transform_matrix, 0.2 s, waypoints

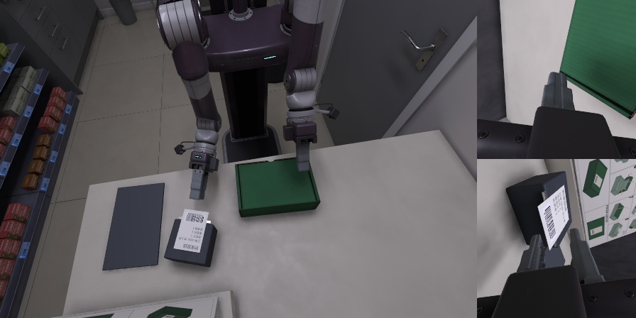R 572 -221 969, 89 -28 -36, 35 -10 93, 34. L 560 85 1035, 67 -3 -74, -74 3 -67, 0. Base. Camera 839 -76 1605, -50 -1 -87, 12 99 -9
right matrix: 0.297 0.348 0.889 0.572 0.955 -0.097 -0.281 -0.221 -0.012 0.933 -0.361 0.969; gripper: 0.034
left matrix: -0.038 -0.738 0.674 0.560 -0.999 0.027 -0.027 0.085 0.002 -0.674 -0.739 1.035; gripper: 0.000
base: 0.000 0.000 0.000

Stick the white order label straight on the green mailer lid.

right matrix: 0.299 0.349 0.888 0.571 0.954 -0.104 -0.281 -0.221 -0.006 0.931 -0.364 0.969
left matrix: -0.034 -0.738 0.674 0.560 -0.999 0.023 -0.025 0.084 0.003 -0.675 -0.738 1.034
